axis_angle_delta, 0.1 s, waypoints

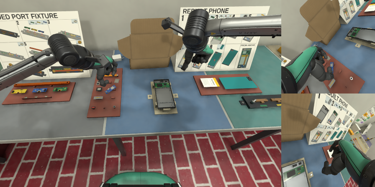R 549 -202 141, 0 0 -100, 71 -71 0, 24, tips 17 20 106, 16 73 108, 6 44 74, -10 40 66, -21 39 59. L 500 124 108, -5 -8 -100, -92 39 2, 19, tips 16 -23 106, 17 -70 108, 6 -44 74, -10 -40 66, -21 -39 60. Base. Head 0 45. Camera 141 0 492, 60 0 -80, 0 -100 0

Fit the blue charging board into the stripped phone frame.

right position: 0.0 0.1 0.0; rotation: 0.62 0.78 -0.03 0.6; gripper: 2.4; thumb: 0.0 0.0 0.0; index: 0.0 0.1 0.0; middle: 0.0 0.0 -0.1; ring: 0.0 0.0 0.0; little: 0.0 0.0 0.0
left position: 0.0 0.0 0.0; gripper: 1.9; thumb: 0.0 0.0 0.0; index: 0.0 0.0 0.0; middle: 0.0 0.0 0.0; ring: 0.0 0.0 0.0; little: 0.0 0.1 -0.1
base: 0.0 0.0 0.0
head: 0.0 -0.1
